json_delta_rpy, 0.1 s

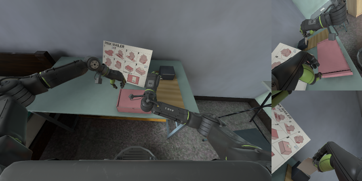R 556 -115 975, 76 -38 -53, 57 2 82, 0, tips 16 40 123, 21 51 126, 4 51 124, -12 48 121, -27 49 109. L 503 112 941, 0 1 -100, -26 96 1, 20, tips 15 -29 124, 21 -64 125, 4 -64 125, -12 -65 122, -28 -67 109. Base. Head 0 53. Camera 99 1 1433, 60 0 -80, 0 -100 0

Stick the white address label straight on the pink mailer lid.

{"right": {"position": {"x": -11.9, "y": 14.7, "z": 0.5}, "rotation": {"roll": 1.7, "pitch": -0.8, "yaw": 1.7}}}
